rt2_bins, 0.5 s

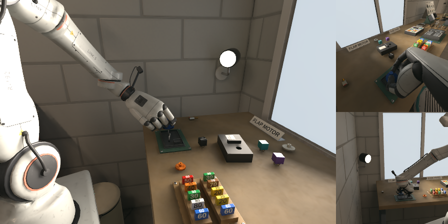R 512 170 61, 60 10 -79, 17 -99 1, 2, tips 25 50 154, 26 82 156, 9 65 89, -14 61 80, -31 59 72. Base. Camera 192 -420 370, 44 82 -36, 88 -48 -1

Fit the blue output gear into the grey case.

0 128 127 119 128 128 128 255 128 128 128 128 128 128 128 128 128 128 128 128 128 128 128 128 128 128
